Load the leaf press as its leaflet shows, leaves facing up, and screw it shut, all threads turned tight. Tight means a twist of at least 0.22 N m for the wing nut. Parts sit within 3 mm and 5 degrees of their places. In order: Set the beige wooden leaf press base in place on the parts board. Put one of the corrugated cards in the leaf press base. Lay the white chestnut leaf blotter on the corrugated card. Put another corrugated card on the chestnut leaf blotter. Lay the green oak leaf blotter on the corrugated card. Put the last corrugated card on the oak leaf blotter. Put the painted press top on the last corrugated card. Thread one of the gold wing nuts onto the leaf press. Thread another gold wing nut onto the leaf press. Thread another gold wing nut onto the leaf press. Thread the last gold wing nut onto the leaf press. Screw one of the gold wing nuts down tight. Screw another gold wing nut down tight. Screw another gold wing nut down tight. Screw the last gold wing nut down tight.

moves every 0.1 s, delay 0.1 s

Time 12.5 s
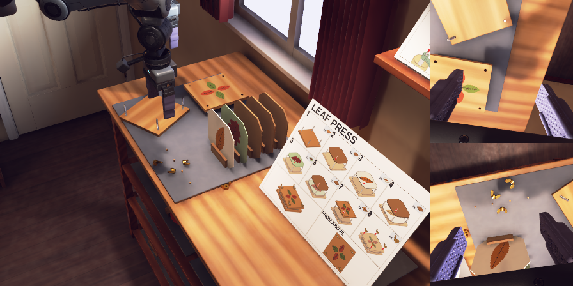C541 R463698511500600500453500588094e440577462 L460703610500600500453500588094e374673618

hold
R500498500 L500498500
R500492500e500492500 L500492500e500492500
R500484500e500483500 L500484500e500483500
R501477500e499478499 L501477500e500478500
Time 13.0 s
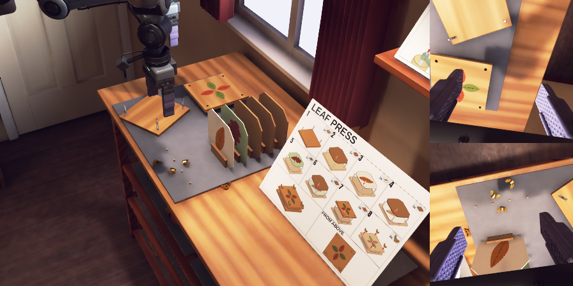C541 R463696511500600500453500588094e439575462 L460701610500600500453500588094e374672618

R500475500e498477499 L500475500e501478500
R499476500e498478499 L500476500e501479501
R500480500e500480500 L500480500e500480500
R500480500e500480500 L500480500e500480500
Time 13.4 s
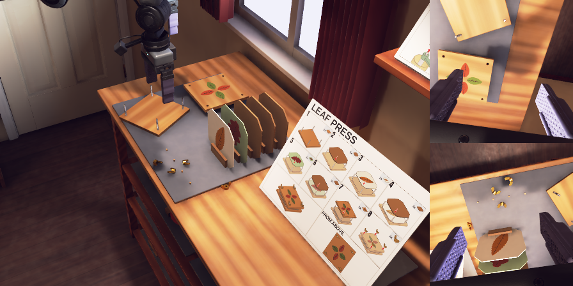C541 R463685511500600500453500588094e439565462 L460690610500600500453500588094e374662618

R500480500e500480500 L500480500e500480500
R500481500e500480500 L500480500e500480500
R500485500e502482502 L500485500e499481500
R500492500e503488502 L500492500e498487499
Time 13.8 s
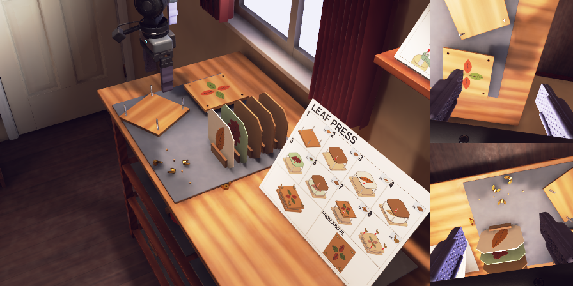C541 R463676511500600500453500588094e439556462 L460681610500600500453500588094e374653618

hold
hold
hold
hold
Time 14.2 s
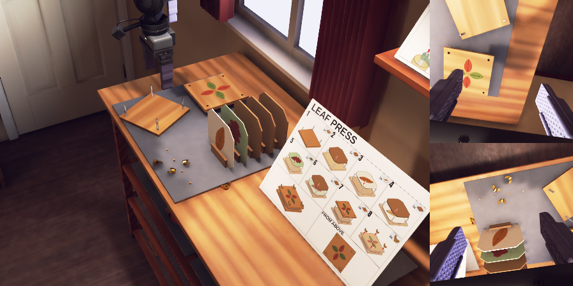C541 R463675511500600500453500588094e440554462 L460680610500600500453500588094e374650617

hold
B504497499
B514489496
B526480492
B537472490
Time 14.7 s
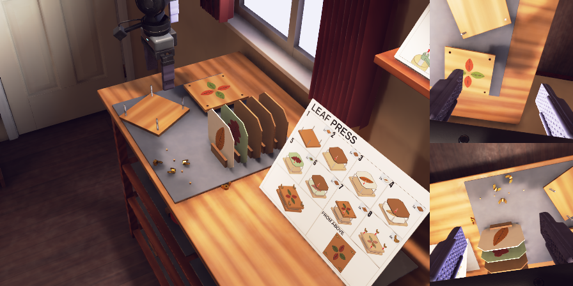C541 R465676510500600500453500588094e442554461 L463681609500600500453500588094e377650617

B543468488
B545466487
B542467488
B537471490
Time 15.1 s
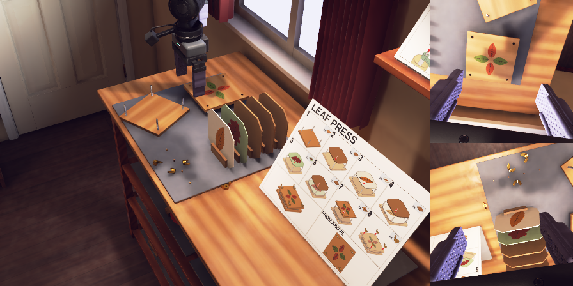C541 R489675500500600500457500590094e466554452 L490680600500600500457500590094e407650610

B528479492
B516488495
hold
R498501500
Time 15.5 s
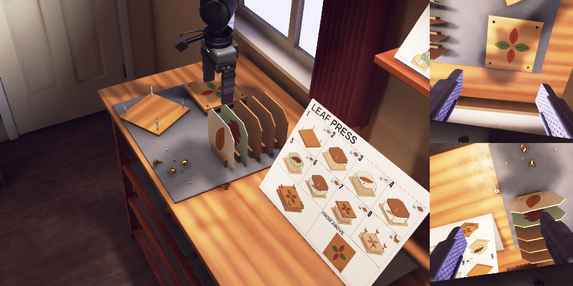C541 R501675495500600500459500591094e474554448 L505680594500600500459500591094e419650607

hold
hold
hold
hold
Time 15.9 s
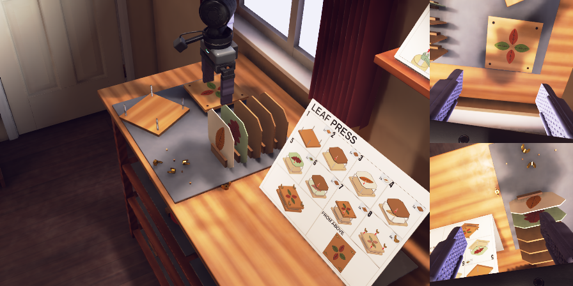C541 R500675495500600500459500591094e474554448 L504680595500600500459500591094e418650607

hold
L499503501500502500500
L496509504501505500500
L492516507502508500500
L488522509503512500500
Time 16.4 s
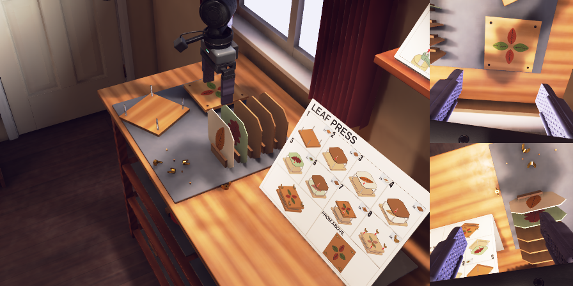C541 R500675495500600500459500591094e474554448 L502683596500600501463499593094e417651608

L485528510503515501500e479516501
L481534511503518501500e474518500
L476538511503522500500e470519502
L470540510503524500500e466519504
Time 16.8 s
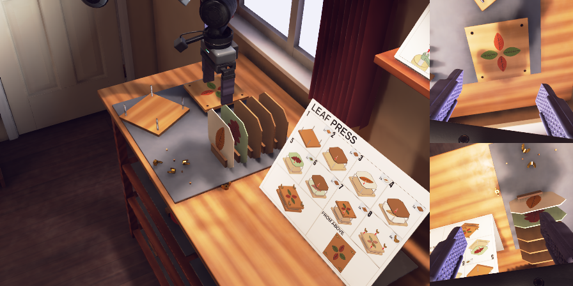C541 R500675495500600500459500591094e474554448 L495696600500600506488494599094e409658609

L465541508502525501500e463518503
L462541505501527501500e461517503
L458540503500528501500e460515502
L455537500499527501500e460512501
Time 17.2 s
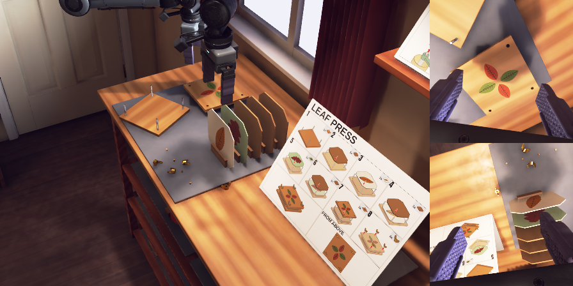C541 R500675495500600500459500591094e474554448 L479714603502600508528491596094e392666610

L453533498498526502500e461510501
L453529496497524502500e463507501
L456524495497522502500e467505500
L460519496497519502500e472503500
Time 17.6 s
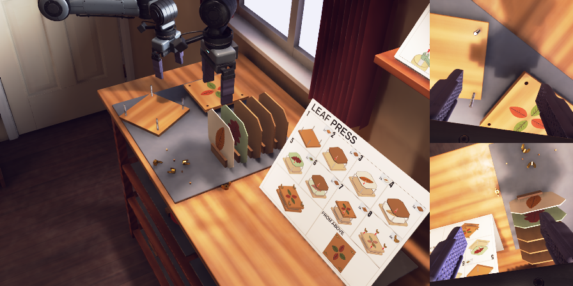C541 R500675495500600500459500591094e474554448 L456729602503600504565496575094e371671611

L466515496497515502500
L474510496498512502500
L484506498499508502500
L493503499
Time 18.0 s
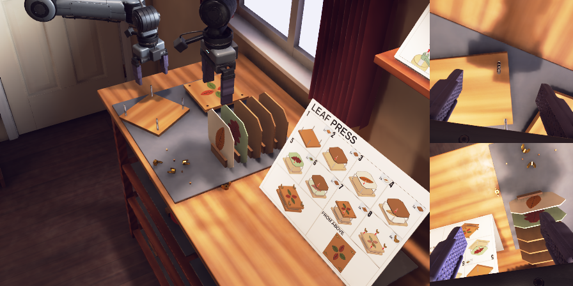C541 R500675495500600500459500591094e474554448 L445734600501600501578499563094e364671612

hold
hold
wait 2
R501501499
R502502497500499499500
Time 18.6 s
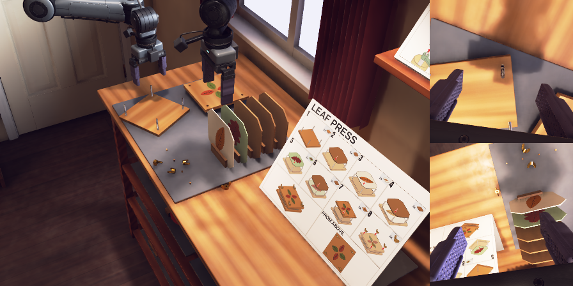C541 R500675495500600500459500591094e474554448 L444735600500600500579500562094e363671611

R504502496501498498500e496506492
R505503495501498497500e494509487
R506505493501498497500e494512486
R507506491501497496500e493514486
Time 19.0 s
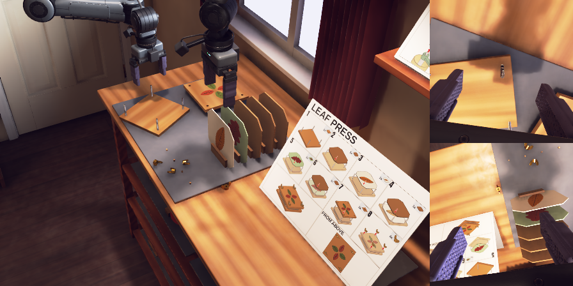C541 R502677493503600501456500590094e472557444 L444734600500600500579500562094e363671611

R508507489501497495500e491516484
R507509488500496495500e490520482
R507511487500495495500e488523481
R506513485499495495500e486526480
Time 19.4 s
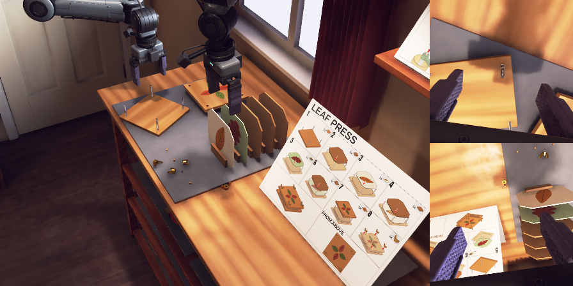C541 R505680489509600502452502588094e469563438 L444734600500600500579500562094e363671611

R505515484499495495500e485529481
R503517484498494495500e483531481
R500519485498493495500e481535482
R498522485497493496500e480538483
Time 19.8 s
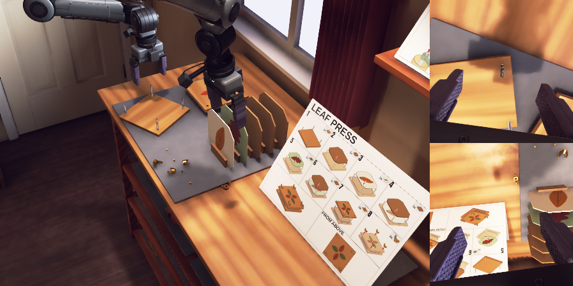C541 R507686482516599502445507583094e462576430 L444734600500600500579500562094e363671611

R495525487496492497500e479541487
R492527489496491498500e478543490
R489529491495491499500e477546493
R486530495495490499500e476546497
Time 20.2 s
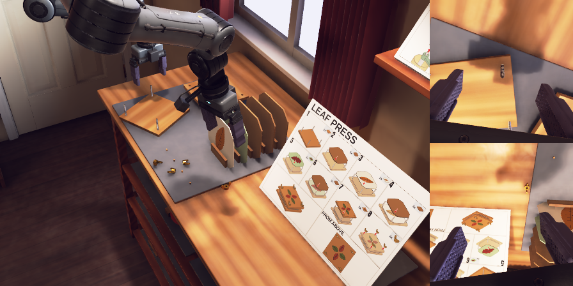C541 R505697476520598499435514575094e453593423 L444734600500600500579500562094e363671611

R483532500495489500500e475547500
R479533503495488502500e474549505
R478533509495486503500e475550510
R476533514495485503500e475548514
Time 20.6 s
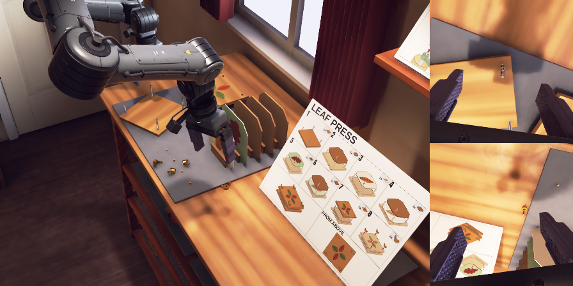C541 R498711475520598496424518562094e442614423 L444734600500600500579500562094e363671611

R475531520495485504500e476548519
R473530525496484505500e477546524
R473528530497483505500e477544527
R473525533497482505500e478541530
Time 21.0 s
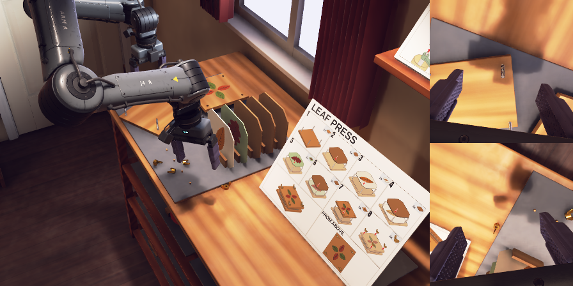C541 R487725484515599493410517541094e431635432 L444734600500600500579500562094e363671611

R473522537497481506500e480538533
R474519541498481505500e481535536
R475516544499480505500e482531537
R476512544500480505500e484528538
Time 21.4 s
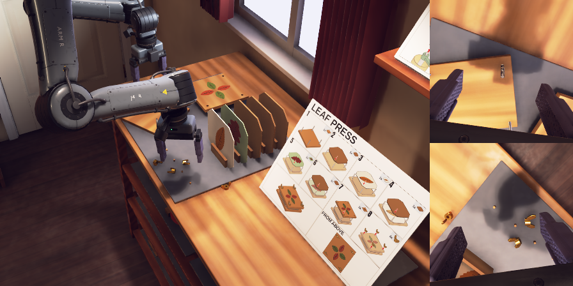C541 R475735500509599493401510513094e422652446 L444734600500600500579500562094e363671611

R478508545500481505500e485524538
R480505545500481504500e486521538
R482502544501482503500e488517537
R483499542501483503500e489515535
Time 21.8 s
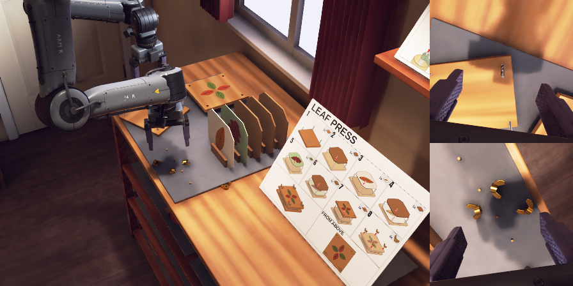C541 R465739520504600495402503483094e415663463 L444734600500600500579500562094e363671611

R485497539501483502500e490511534
R487496537502484502500e491509531
R489495533502486502500e492507528
R491494530501488501500e494505525
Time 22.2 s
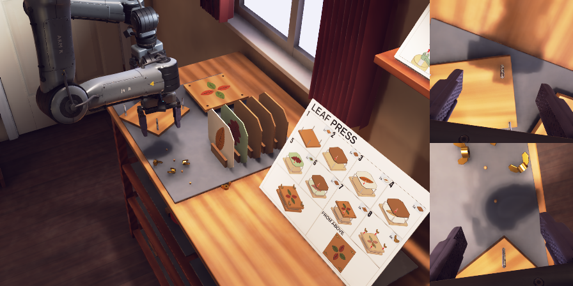C541 R458738537501600497409500458094e411669478 L444735600500600500579500562094e363671611

R492495526501489500500e495503521
R494495522501491500500e496503518
R495495517501493500500e496502515
R497496513501495501500e498501511
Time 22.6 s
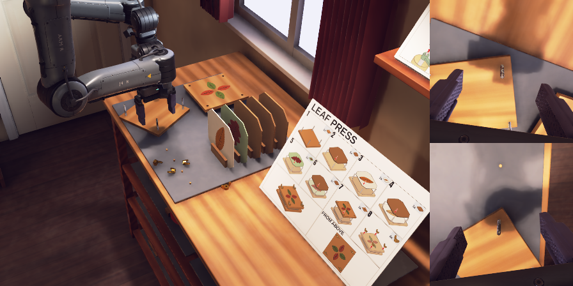C541 R454736549500600499418500443094e408671488 L444735600500600500579500562094e363671611

R498498507500497500500e499500507
R499499504500498500500e500500502
Re499500500
hold
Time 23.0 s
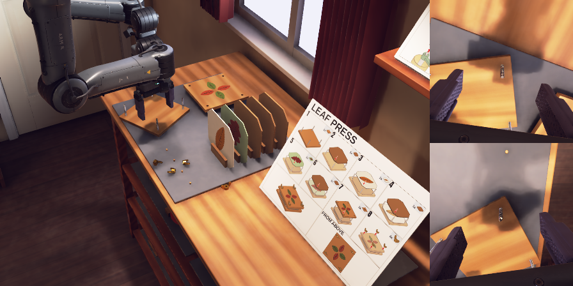C541 R453734553500600500421500438094e407671491 L444735600500600500579500562094e363671611

hold
R500502500500501500460 L500502501500500500460
R500504500500501500460 L500504501500500500460
R500508500500500500460 L501508500500500500460
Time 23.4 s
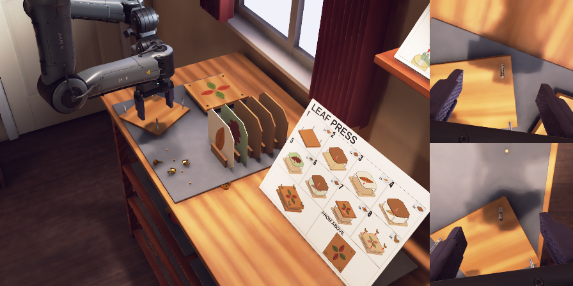C541 R453735553500600500421500439094e408671490 L444735600500600500579500562094e363671612

R500512500e520498480 L501512500499500500460
R501515500501500500460e523497479 L501516501499500500463
R500517500e524496481 L500517501
R500516500 L500516501
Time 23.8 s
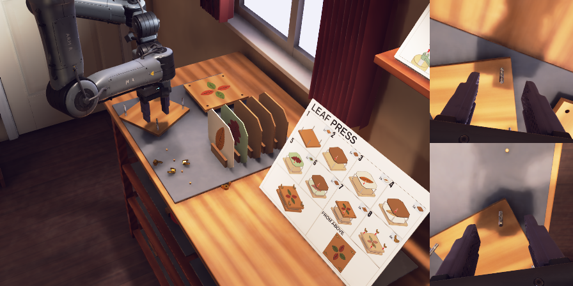C541 R453740553500600500421500439054e416670483 L444740600500600500579500562048e364671618

R500514500 L500513500
R500510500 L500510500
R500505500 L500506500
R500502500
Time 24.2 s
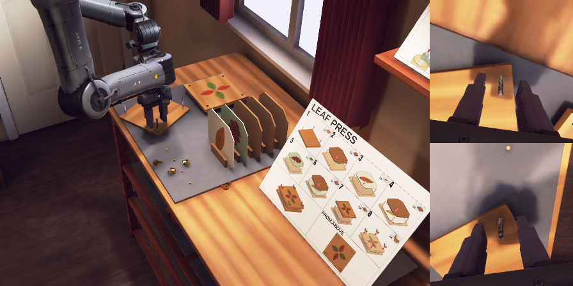C541 R453746553500600500421500439040e423668479 L444746600500600500579501562040e366670624

R500501500
hold
R500500500500500500460 L500500500500500500460
hold
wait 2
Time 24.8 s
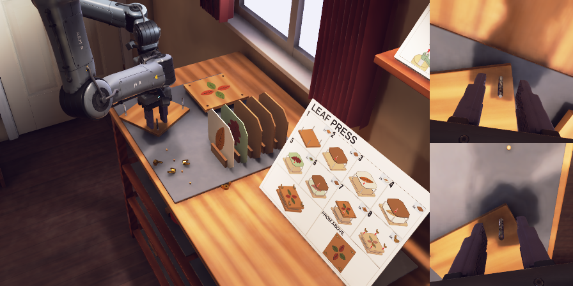C541 R453747553500600500421500439039e424668478 L445746601500600500579500562040e366670624

hold
hold
hold
hold
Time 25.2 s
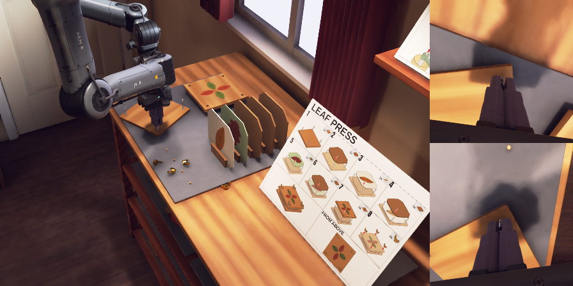C541 R453747553500600500421500439005e424668478 L445746601500600500579500562005e366670624

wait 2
R500497499 L500497500
R499493499 L500494500
R498490499500502500500 L501490500500502500500
R496488499500504500500 L502488500500504500500
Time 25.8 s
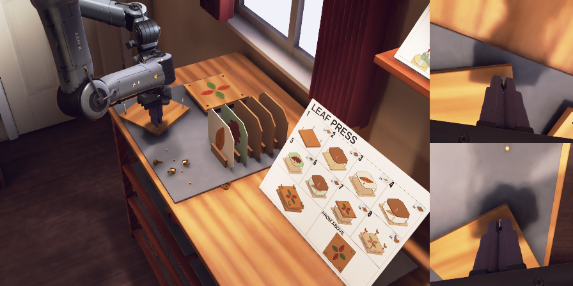C541 R453745553500600500421500439005e423668479 L445745600500600499579500561005e366670623

R492491497500508500500 L505491499500508500500
R487496496500512500500 L507496498500512500500
R484499496500514500500 L509499497500514500500e516498505
R483500496500515500500 L509500496500515500500
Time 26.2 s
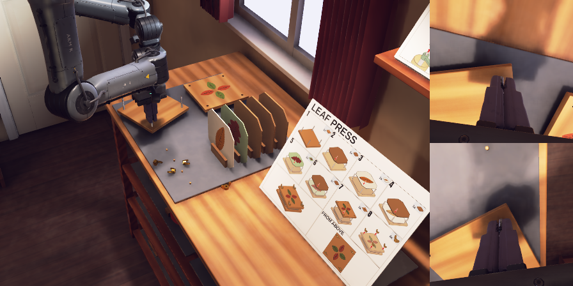C541 R448742551500600500411500454005e414669477 L447742600500600500588500547005e370670622

R486501497500513500500 L508501496500513500500
R489504498500510500500 L505504496500510500500
R494508500 L503508498500506500500
R498511501500502500500 L502510500
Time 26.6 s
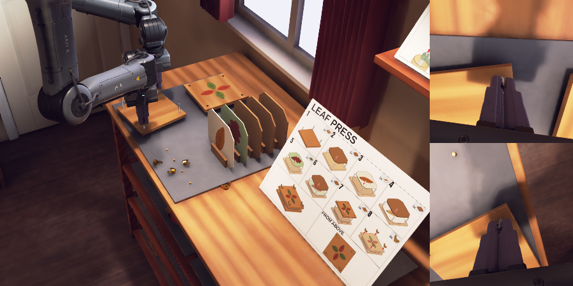C541 R443743550500600500406500467005e413667473 L450743598500600500594500533005e374669624

R500509500 L501509500
R500505499 L500505499
R500502500 L500502500
L500500501
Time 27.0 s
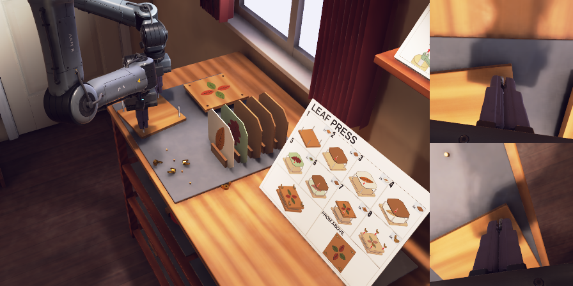C541 R442746550500600500405500468005e417667472 L450746598500600500595500532005e375669627

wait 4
R500500501
hold
hold
R500501501500500500535 L500501500500500500535
hold
hold
hold
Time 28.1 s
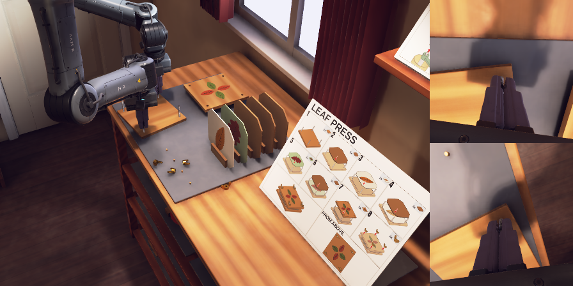C541 R443747551500600500405500468008e417667472 L450746598500600500595500532005e375669627

hold
L500500500
hold
hold
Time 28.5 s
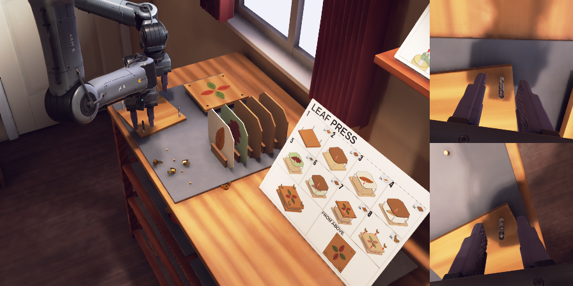C541 R443747551500600500405500468040e417667472 L450747598500600500595500532040e375669627

R500497500 L500497500
R500491500 L500492500
R499482501 L500482499500501500540
R499470501 L501469498500500500540
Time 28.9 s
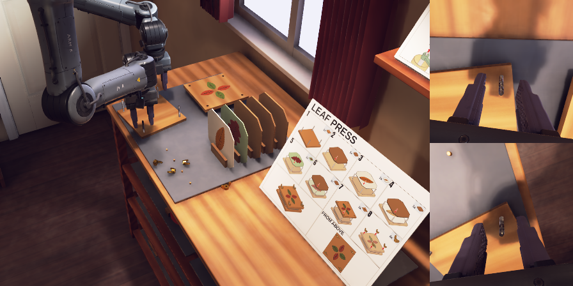C541 R443742551500600501405500468040e413668473 L450742598500600500595500532040e374669624

R500472499 L499472499500500500540e490505460
R500487498 L499487500500500500540e487503474
L499498501501500501540e487502489
L500500501501500500538e488501495
